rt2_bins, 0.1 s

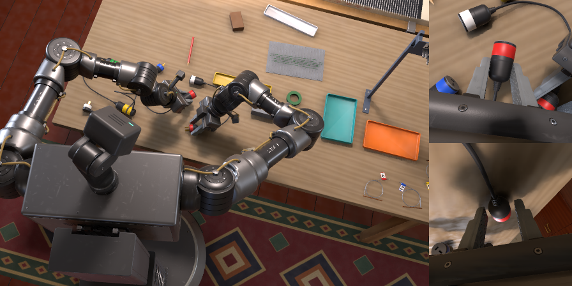R 395 -188 23, -23 54 -81, -97 -18 16, 39. L 490 -151 60, 37 -44 -82, -78 -63 -2, 29. Base. Camera -220 -224 1571, 34 -2 -94, 7 -100 5

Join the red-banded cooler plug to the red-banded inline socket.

0 128 128 128 128 128 128 255 128 128 128 128 128 128 255 128 128 128
